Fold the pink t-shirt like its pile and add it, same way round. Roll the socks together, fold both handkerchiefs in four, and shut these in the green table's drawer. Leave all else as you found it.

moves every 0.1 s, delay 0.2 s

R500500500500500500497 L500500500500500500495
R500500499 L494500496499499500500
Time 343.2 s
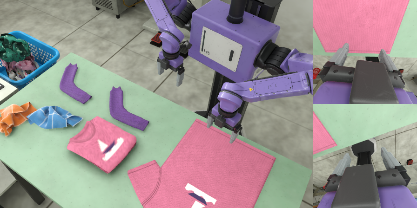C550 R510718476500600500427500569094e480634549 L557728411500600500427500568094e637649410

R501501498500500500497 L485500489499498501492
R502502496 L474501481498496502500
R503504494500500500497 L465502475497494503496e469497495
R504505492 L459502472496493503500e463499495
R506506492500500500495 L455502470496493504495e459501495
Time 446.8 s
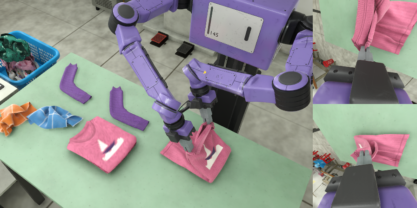C550 R522724390543588480427547549003e464641470 L543724421531587462426547549003e582642389

R484523511495500492500 L484523512495500492500e468518529
R486522510495500493500 L486522510496501494500e476518525
R488521508496500495500 L488521508497501495500e482521522
R489521508497500495500 L489521507497500496500e488523519
R490521507497501496500e497522514 L490521507498500497500e489523518
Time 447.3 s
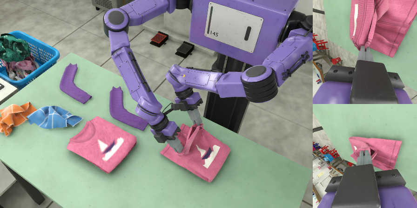C550 R515734395553580473433559545003e458652480 L536734426541580456433560545003e569650401

R490520506498501497500e498521513 L491520506498500497500e491520518
R491518505498500498500e499518510 L492518505e492516516
R494515504499500498500 L494515504499500499500e494513513
R496511503 L497511503499501499500e497511509
R498506501 Le498506505
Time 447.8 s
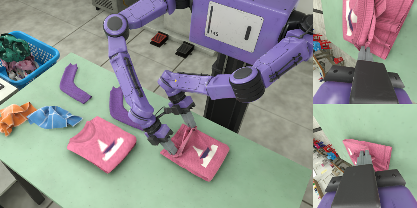C550 R511742398557577470436564543003e457661485 L532742429545576453436564543003e565659409

L500502501
hold
hold
hold
R500500500500500500510 L499500500500499500510
R499500501 L499501500500499501500
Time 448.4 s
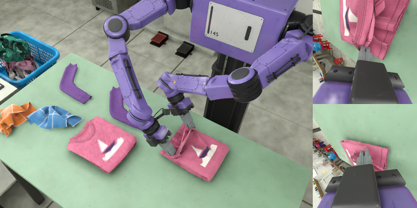C550 R511744399557577470436564543003e457662485 L531744429545576453437564543003e564660410

R498501501500500501500 L498501501501500501500
R497501502501500502505 L497501502501500502505
R496501503 L496500503502500502500
R496500504502500503500 L495500504502500503500
R493500506503500504500 L492500505503500504500
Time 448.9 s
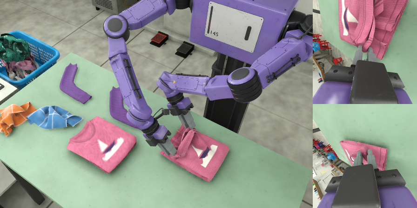C550 R510744399556578471435563544019e457661485 L530744430544577454435563543018e564661410

R490498507504500506500 L489499507504500506500
R486497509505500508500 L486497510505500508500e504503496
R484496510507500510500 L484496511506500510503
R484495511508500511500 L484495511507500511503
R484494510508500512505 L485494509508500512500
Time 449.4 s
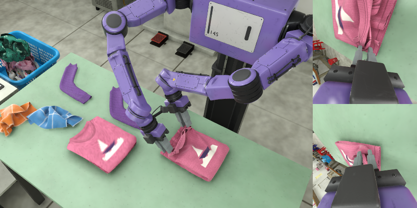C550 R505744403548585476430553547019e456655485 L525744433536584459429553547021e565661409

R487492509508499512500 L488491507508500512500
R489489507508499512509e503477491 L492488505508500512507
R491483505509500512500e505476489 L495483503508500512500e518496478
R492478504509500513508e507474487 L495479501509500513504e521495476
R492474503509500513500e509471487 L495475500509500513500e523494476
